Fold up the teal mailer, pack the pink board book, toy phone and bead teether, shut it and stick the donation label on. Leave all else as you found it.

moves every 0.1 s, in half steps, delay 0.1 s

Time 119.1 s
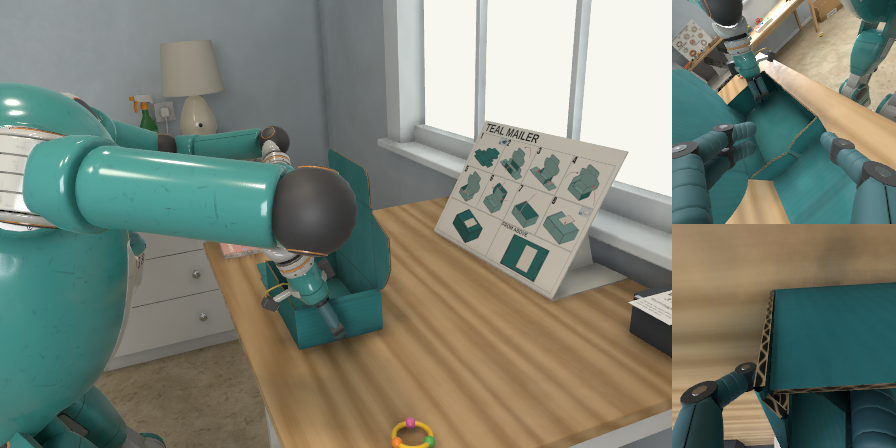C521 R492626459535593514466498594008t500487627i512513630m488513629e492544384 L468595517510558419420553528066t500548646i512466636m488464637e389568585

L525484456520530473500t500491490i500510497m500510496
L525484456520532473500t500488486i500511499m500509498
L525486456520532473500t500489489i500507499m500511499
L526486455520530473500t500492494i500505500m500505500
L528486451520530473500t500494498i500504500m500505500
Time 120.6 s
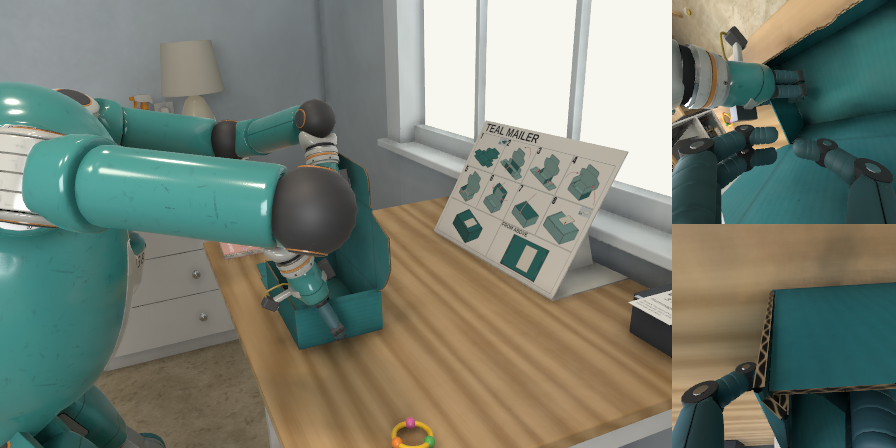C521 R492626459535593514466498594008t500488628i512513629m488512629e492544384 L495592472510588454518544588014t500517628i512486630m488486630e438558553

L524528452507510490500e522496459
L522532456504506492500
L520530457502506493500
Rt500513495i500485490m500484489 L517530462504506495500
L514528469502504496500
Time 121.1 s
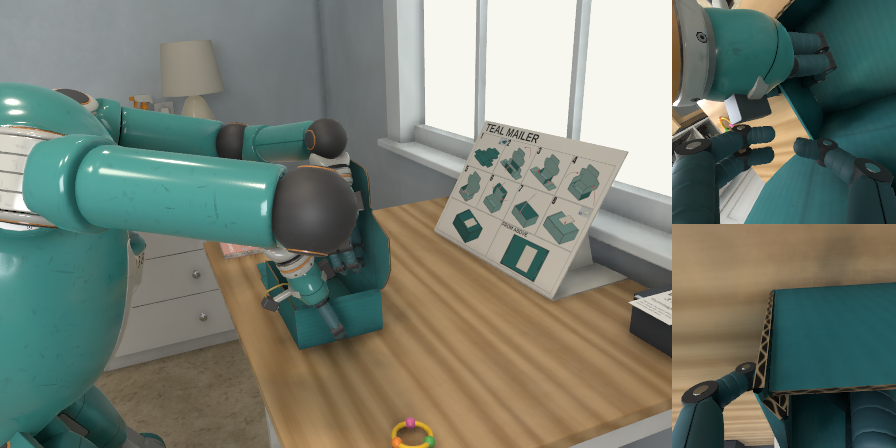C521 R492626459535593514466498594008t500488628i512513629m488512629e492544384 L501598460514590458529537588017t500518630i512484631m488483631e444557540

L510528477
L508526484
L504516489
hold
L500502500
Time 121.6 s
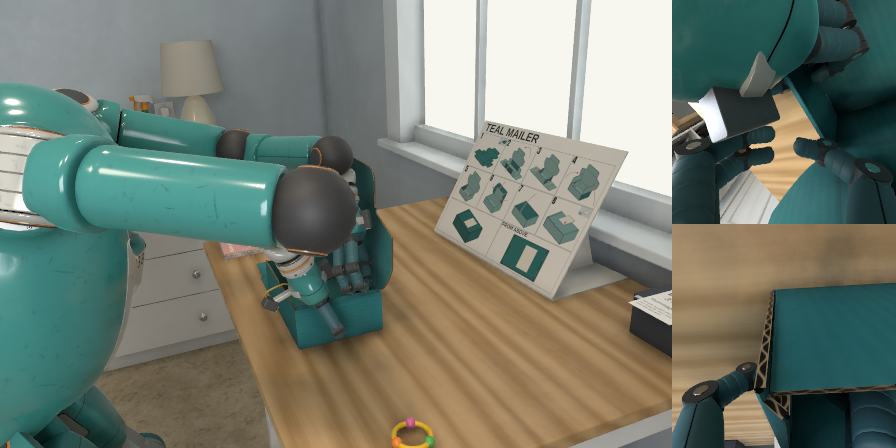C521 R492626459535593514466499594007t500488628i512512629m488512629e492544384 L504605454515590459531536588017t500518630i512484631m488483631e445560534

hold
hold
Lt500500499
L498500501
hold
hold
Lt500500501
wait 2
L500512500
